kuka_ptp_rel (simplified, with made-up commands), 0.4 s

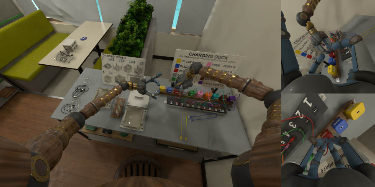R joints 58 74 -106 92 72 -64 48, 732 -343 104, 18 11 -98, 97 -18 16, 1, tips 0 -11 178, 12 1 178, -3 10 179, -14 -3 179. L joints 34 40 -81 75 134 -56 -8, 651 -152 209, -9 -100 0, -100 9 0, 40, tips 0 30 163, 146 0 157, 0 -30 163, -146 0 157. Torso joints 511. Base. Head 0 54. Camera 111 -2 885, 58 0 -81, 0 -100 0

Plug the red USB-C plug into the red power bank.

R: PTP_REL {A1 -6.78, A2 1.27, A3 0.52, A4 -7.37, A5 4.98, A6 -7.12, A7 -1.93}
R: GRIP(0.0)
R: SET_thumb({thumb_x 0.0, thumb_y 1.2, thumb_z -1.7})
R: SET_index({index_x -3.3, index_y 0.0, index_z -2.2})
R: SET_middle({middle_x 0.0, middle_y -2.9, middle_z -3.0})
R: SET_ring({ring_x 2.9, ring_y 0.0, ring_z -2.6})
L: PTP_REL {A1 -0.09, A2 0.03, A3 0.05, A4 -0.06, A5 0.02, A6 0.01, A7 0.00}
L: GRIP(41.1)
